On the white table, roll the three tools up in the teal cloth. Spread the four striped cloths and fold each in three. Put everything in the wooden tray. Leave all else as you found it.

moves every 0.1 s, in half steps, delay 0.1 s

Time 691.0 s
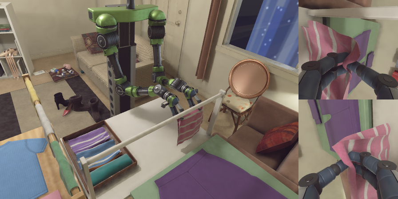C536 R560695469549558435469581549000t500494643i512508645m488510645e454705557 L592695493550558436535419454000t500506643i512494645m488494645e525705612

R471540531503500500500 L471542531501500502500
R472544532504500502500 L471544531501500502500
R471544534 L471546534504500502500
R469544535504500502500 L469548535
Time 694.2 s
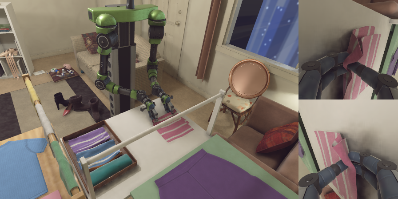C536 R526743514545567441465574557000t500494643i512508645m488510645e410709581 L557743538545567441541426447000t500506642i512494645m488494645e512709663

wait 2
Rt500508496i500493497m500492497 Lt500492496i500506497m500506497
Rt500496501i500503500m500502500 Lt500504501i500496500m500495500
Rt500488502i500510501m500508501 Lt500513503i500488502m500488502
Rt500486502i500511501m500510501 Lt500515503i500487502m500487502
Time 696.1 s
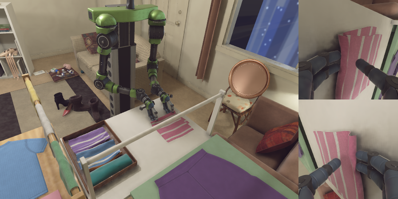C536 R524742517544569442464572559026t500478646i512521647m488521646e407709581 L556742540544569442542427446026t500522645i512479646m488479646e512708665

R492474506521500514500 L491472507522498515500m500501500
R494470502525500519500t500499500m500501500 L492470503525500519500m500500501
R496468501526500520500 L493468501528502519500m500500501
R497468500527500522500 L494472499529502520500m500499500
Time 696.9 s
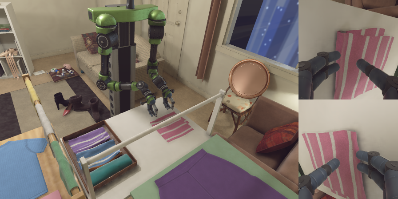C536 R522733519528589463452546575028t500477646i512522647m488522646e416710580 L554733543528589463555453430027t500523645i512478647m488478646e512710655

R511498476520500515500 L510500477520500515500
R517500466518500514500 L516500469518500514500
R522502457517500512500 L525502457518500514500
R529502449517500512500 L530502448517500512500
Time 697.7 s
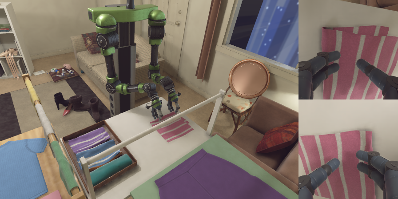C536 R530734506514597482447523582028t500477646i512522647m488522646e440710568 L562734530514597482560477423027t500523645i512478647m488478646e519710627

R555506408517500512500 L561506406516498513500
R558506403517500512500 L566506399516498513500
R562508395517500512500 L568508393516498513500
R562508392516500513500 L569508391517500512500
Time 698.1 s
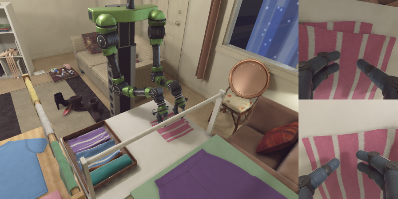C536 R539735492507599492446511583028t500477646i512522647m488522646e456704555 L572735515506599492562489422027t500523645i512478647m488478646e527703606

R555508402513500510500 L563508402513500510500
R544506424511500507500 L549506420511500507500
R525504452 L530504451
L513500474501500502500
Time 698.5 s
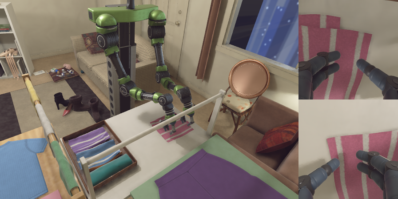C536 R549736477500600500446501584028t500477646i512522647m488522646e468694542 L583736500500600500562500421027t500523645i512478647m488478646e535692590

hold
L499500498
hold
hold
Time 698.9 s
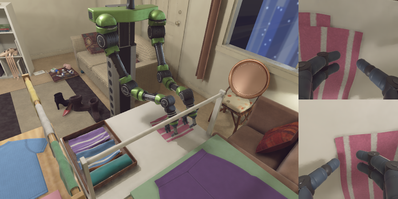C536 R550736476500600500446500584028t500477646i512522647m488522646e469694541 L584736498500600500562500421027t500523645i512478647m488478646e536691589

hold
R498510501501500502500 L498512501
R498520504 L500520503503500500500
R501534507502498503500 L502534506
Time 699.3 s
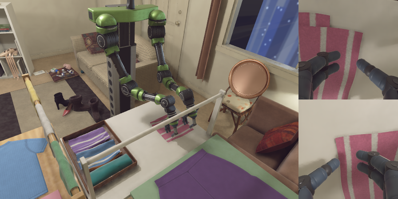C536 R550736476500600500446500584028t500477646i512522647m488522646e469694541 L584737498500600500562500421027t500523645i512478647m488478646e536691589

R501542507 L504540505504500502500
R501542507504500502500 L504540505
R498536504 L501536502
R497528502 L498528501501500502500
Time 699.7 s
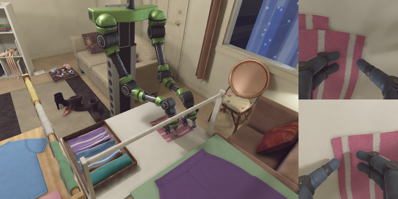C536 R550742477499600502445498584028t500477646i512522647m488522646e470693541 L585742499499600502562502421027t500523645i512478647m488478646e537691589

R497522500500500500500 L498524501
R497516500 L497516500
R497512500 L497510500
L497506500
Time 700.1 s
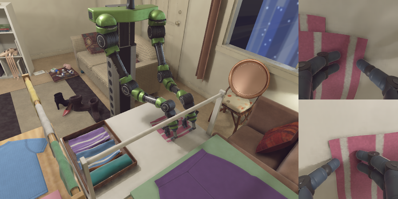C536 R550746477498600502446497584028t500477646i512522647m488522646e470693541 L585746499498600502562503421027t500523645i512478647m488478646e537691589

hold
hold
Rt500505500i500496500m500496500 Lt500497500i500504500m500503500
Ri500495500 Lt500496500i500505500m500504500
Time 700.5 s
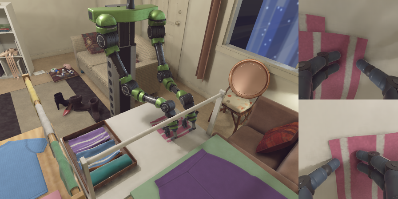C536 R550746477498600502445498584027t500478646i512521646m488521646e470693541 L585746499499600502562502421026t500522645i512479647m488479646e537691589

Rt500505500m500496500 Li500505500
Rt500505500i500495500m500496500 Lt500496500i500505500m500504500
Rt500506500i500495500m500496500 Lt500496500i500505500m500504500
Rt500506500i500495500m500496500 Li500505500m500504500
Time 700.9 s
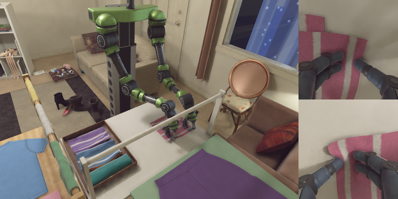C536 R550746477498600502445498584017t500483646i512517647m488518646e470693541 L585746499498600502562502421017t500518645i512485647m488483646e537691589

Rt500506500i500495500m500495500 Lt500496500i500505500m500504500
Rt500506500i500495500 Li500505500m500504501
Rt500506500i500495500m500495500 Lt500497501i500505500m500504501
Rt500506499i500495500m500495500 Lt500497501i500505500m500505500
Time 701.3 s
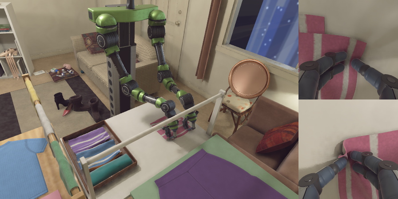C536 R550746477498600502445498584006t500490646i512511647m488513647e470693541 L585746499498600502562502421008t500513645i512490647m488487647e537691589

Rt500506499i500495500m500495500 Lt500496501i500506500m500506500
Rt500506500i500495500m500495500 Lt500495500i500506500m500506500
Rt500505500i500494500m500495500 Lt500495500i500506500m500506500
Ri500494500m500494500 Lt500495500m500506500
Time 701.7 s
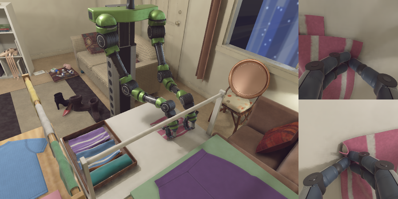C536 R550746477498600502445498584000t500495647i512507648m488508647e470693541 L585746499498600502562502421000t500508646i512497647m488493648e537691589

R496506501t500503499i500495499m500494500 Lt500494500m500507499
Ri500498499m500493500 Lt500494499
Rt500506498i500495498m500497498 Lt500495498i500505498m500506497
Rt500509496i500492497m500495497 Lt500492496i500507497m500509496
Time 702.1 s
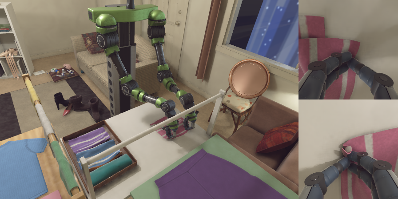C536 R550746477498600502445498584000t500495647i512507648m488505648e470693541 L585746499498600502562502421000t500506646i512498648m488495648e537691589

Rt500512494i500489496m500493496 Lt500490495i500509496m500511495
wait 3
R496504501 L498502501
R496500501 L498498501
R496496501 L497492502t500494497i500503497m500506497
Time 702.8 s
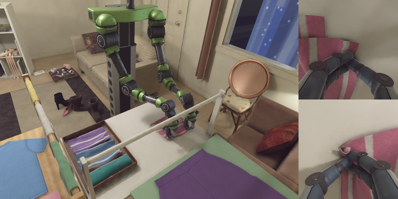C536 R550746477498600502445498584000t500497646i512505648m488505647e470693541 L585746499498600502562503421000t500505646i512499647m488497647e537691589

R496492501 L496486501499500498500t500499498i500499498m500501498
R496490501 L494484499t500508500i500489500m500490500
R496488501 L494484499t500503500i500495500m500496500
R496490501 L494488502499500498500t500510500i500489500m500489500
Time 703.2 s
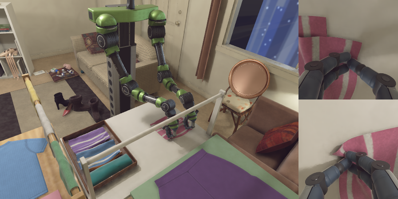C536 R550744477498600502445498584000t500498646i512504648m488505647e470694542 L584743499499600501562502421000t500509645i512492647m488492647e537691589

R497492500 L494490502t500504500i500496500m500496500
R499492498 L494492502t500509500i500491500m500491500
R497494500 L494492502t500504500i500496500m500496500
R497494500499500498500 L492492503499500498500t500507500i500492500m500492500
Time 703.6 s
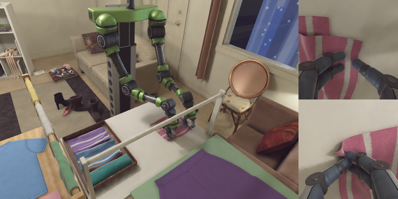C536 R550743477498600502445498584000t500498646i512504648m488505647e470693541 L584742500499600501562501421015t500517645i512485646m488485647e536692590

R496496501 L494494505t500504500i500496500m500496500
L492496506t500506500i500493500m500493500
R497498500 L492498506i500496500m500496500
Lt500505500i500495500m500495500
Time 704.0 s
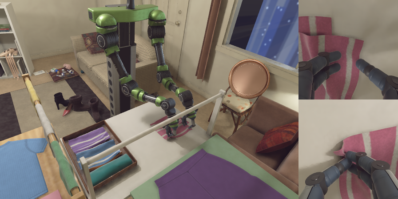C536 R550742477499600501445498584000t500498646i512504648m488505647e469694542 L583741501500600500562500421028t500523645i512478646m488478647e535693591

L494500505
hold
hold
hold
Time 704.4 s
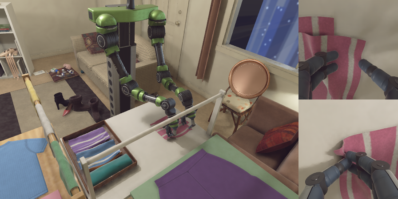C536 R550742477499600501445498584000t500498646i512504648m488505647e470694542 L583740501500600500562500421034t500526645i512475647m488475647e535693592

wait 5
L498508494t500501500i500499500m500499500
L497516490501500502500t500502500i500498500m500497500
L497524490i500498500
L497528490504500502500
L498526494i500499500
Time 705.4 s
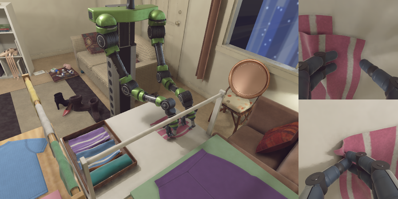C536 R550742477499600501445498584000t500498646i512504648m488505647e470694542 L583742500499600501562501421038t500528645i512474647m488473647e535692591

L498522497
L497516500
L497510500
hold
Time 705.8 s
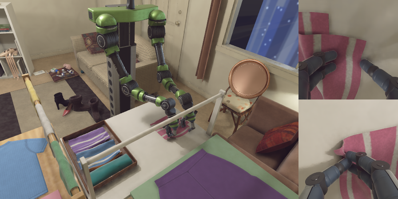C536 R550742477499600501445498584000t500498646i512504648m488505647e470694542 L583746499499600502562503421039t500528645i512473647m488472647e536692590

hold
Lt500496500i500504500m500504500
Li500505500m500505500
Lt500496500i500505500m500505500
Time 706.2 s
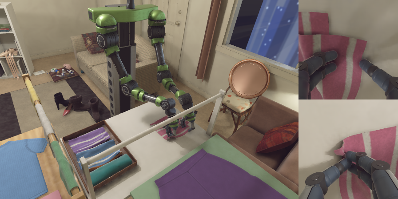C536 R550742477499600501445498584000t500498646i512504648m488505647e470694542 L583746499499600502562502421036t500527645i512474647m488474647e536692590

L497504500t500496500i500505500m500505500
Lt500496500i500505500m500505500
Lt500496500i500505500m500505500
Lt500496500i500505500m500505500
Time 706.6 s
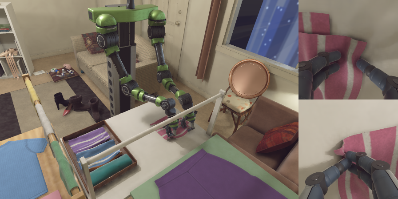C536 R550742477499600501445498584000t500498646i512504648m488505647e470694542 L583746499499600502562502421024t500522645i512481647m488480647e536692590

Lt500496500i500505500m500505500
Lt500496500i500505500m500505500
Lt500496500i500505500m500505500
Lt500496500i500505500m500505500
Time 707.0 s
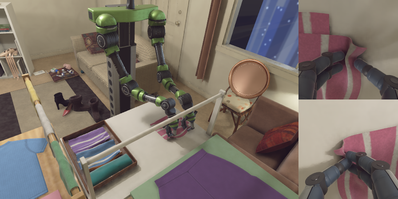C536 R550742477499600501445498584000t500498646i512504648m488505647e470694542 L583746499499600502562502421014t500517645i512486647m488485647e536692590

Lt500496500i500505500m500505500
Lt500496500i500505500m500505500
Lt500496500i500505500m500505500
Lt500496500i500505500m500505500
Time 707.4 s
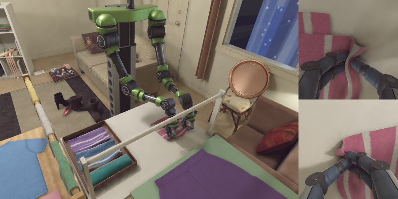C536 R550742477499600501445498584000t500498646i512504648m488505647e470694542 L583746499499600502562502421004t500513645i512492647m488491647e536692590

Lt500496500i500505500m500505500
Lt500496500i500505500m500505500
Lt500495500i500506500m500506500
Lt500495500m500507499
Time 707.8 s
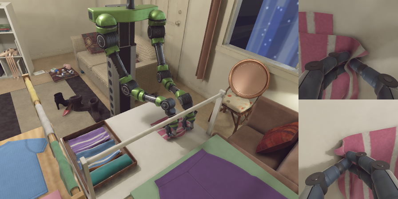C536 R550742477499600501445498584000t500498646i512504648m488505647e470694542 L583746499499600502562502421000t500510646i512495648m488494648e536692589

Lt500496498i500505498m500505498
Ri500492496m500493497 Lt500491496i500509496m500508496
Lt500488495i500511495m500510495
Rt500497500i500500499m500499500
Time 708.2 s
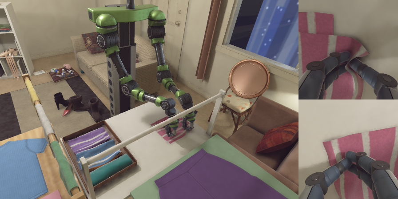C536 R550742477499600501445498584000t500498646i512504647m488505647e470694542 L583746499499600502562502421000t500510646i512495648m488495648e536691589

hold
hold
Rt500500499m500499499
Rt500501499i500499499
Rt500502499m500499499
Rt500503499i500498499m500498499
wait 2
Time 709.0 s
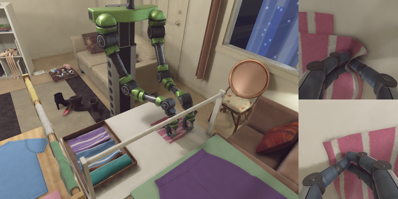C536 R550742477499600501445498584000t500496645i512504646m488504646e470694542 L583746499499600502562502421000t500510646i512495648m488495648e536691589

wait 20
R499502498t500502499
R499502496t500500499i500499500m500499500
R502502493t500494500i500506500m500506500
R502504493t500495500i500504500m500504500
R504504492t500489501i500511500m500511500
R504504492t500495500i500505500m500505500
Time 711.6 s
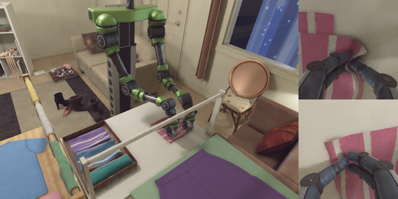C536 R551742476499600501445498584000t500491645i512508646m488508646e470693541 L583746499499600502562502421000t500510646i512495648m488495648e536691589

R504504492t500491500i500510500m500510500
R503504495t500496500i500504500m500504500
R503502495t500492500i500508500m500508500
R503502495t500496500i500504500m500504500
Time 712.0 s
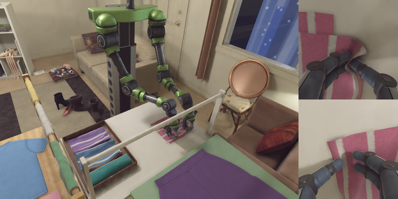C536 R552742475499600501445498584018t500482645i512517646m488517646e472692540 L583746499499600502562502421000t500510646i512495648m488495648e536691589

R504504492t500493500i500507500m500507500
R504504492t500496500
R504504492t500494500i500507500m500507500
R502504493
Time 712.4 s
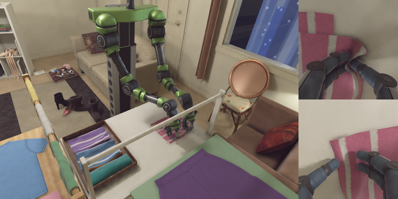C536 R553743474499600501445498584032t500475645i512524646m488524646e473690539 L583746499499600502562502421000t500510646i512495648m488495648e536691589

Ri500503500
hold
hold
hold
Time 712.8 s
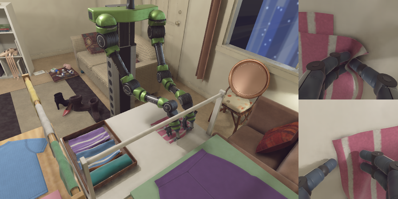C536 R554743473499600501445498584039t500472645i512527646m488528646e473690538 L583746499499600502562502421000t500510646i512495648m488495648e536691589

R497504500
R497510500
R497514500
R497518500
R497516500
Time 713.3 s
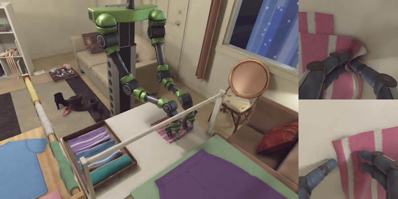C536 R554745473499600501445498584039t500472645i512527646m488528646e473690538 L583746499499600502562502421000t500510646i512495648m488495648e536691589

R497514500
R497510500
hold
hold
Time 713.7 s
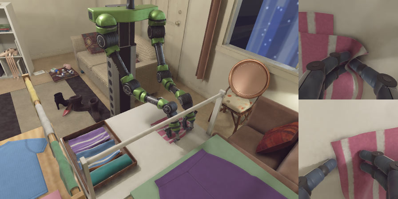C536 R554746473499600501445498584039t500472645i512527646m488528646e473690538 L583746499499600502562502421000t500510646i512495648m488495648e536691589

hold
Rt500505500i500496500m500496500
hold
Rt500505500i500496500m500496500
Rt500505500i500496500m500496500
Rt500505500i500496500m500496500
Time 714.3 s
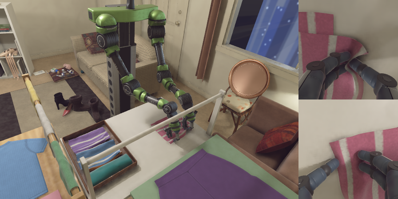C536 R554746473499600501445498584031t500476645i512524646m488525646e473690538 L583746499499600502562502421000t500510646i512495648m488495648e536691589

Rt500505500i500496500m500496500
Rt500505500i500496500m500496500
Rt500505500i500496500m500496500
Rt500505500i500496500m500496500
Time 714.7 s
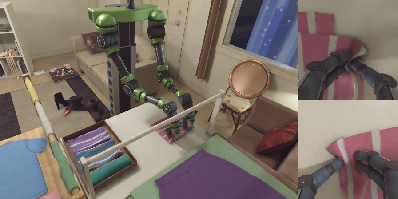C536 R554746473499600501445498584020t500483645i512519646m488520646e473690538 L583746499499600502562502421000t500510646i512495648m488495648e536691589

Rt500505500i500496500m500496500
Rt500505500i500496500m500496500
Rt500505500i500496500m500496500
Rt500505500m500496500
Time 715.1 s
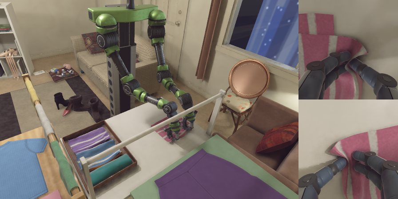C536 R554746473499600501445498584009t500489645i512515646m488516646e473690538 L583746499499600502562502421000t500510646i512495648m488495648e536691589

Rt500505500i500496500m500496500
Rt500505500m500496500
Rt500505500i500496501
Rt500506499m500496500
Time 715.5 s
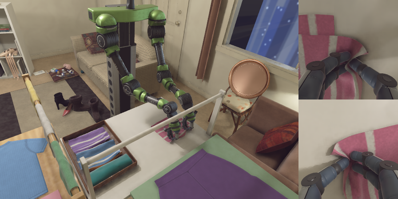C536 R554746473499600501445498584002t500493646i512512646m488513646e473690538 L583746499499600502562502421000t500510646i512495648m488495648e536691589

Rt500502499i500495500m500495500
Ri500494500m500494500
Ri500493499m500494499
Ri500493499m500493499
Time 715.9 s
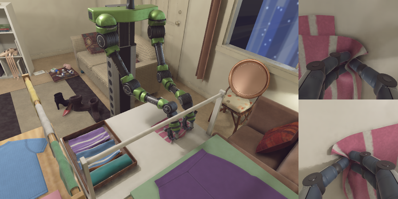C536 R554746473499600501445498584000t500492647i512509648m488511647e473690538 L583746499499600502562502421000t500510646i512495648m488495648e536691589

Ri500498499m500493499
Rt500505498i500497499m500497499
Rt500509496i500494497m500495497
Rt500512495i500491497m500493497
Rt500512495m500492497
Ri500491497
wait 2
R497504500 L500504497
R499502498 L502502496
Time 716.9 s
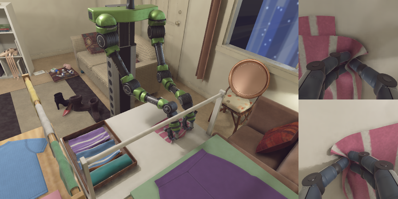C536 R554746473499600501445499584000t500492647i512508647m488510647e473690538 L583746499499600502562502421000t500510646i512495648m488495648e536691589

R501498494 L505498491
R503496490 L509496485499500498500
R503496485 L514494476
R504496482499500498500 L519496469
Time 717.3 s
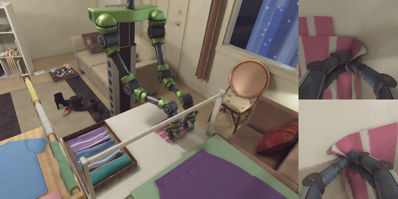C536 R555745472499600501445498584000t500493647i512508647m488510647e474689537 L584745497499600502562502421000t500510646i512496648m488495648e537690588

R507496479 L521496463497500500500
R508498478 L525498460
R507498479499500498500 L521498463
R505498483499500498500 L518498468498500497500
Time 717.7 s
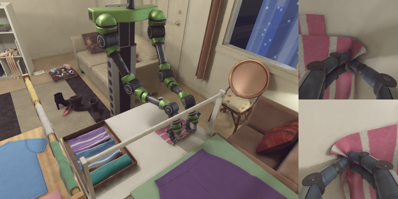C536 R556745468499600501445499584000t500493647i512508648m488510647e476686535 L588745491499600501562501421000t500510646i512496648m488495648e540684582

R500492490495500497500 L509492480496500495500
R496484495493500495500 L501484492493500495500
R493474501492500493500 L496472501492500493500
R491464505492500493500 L491466507491500492500
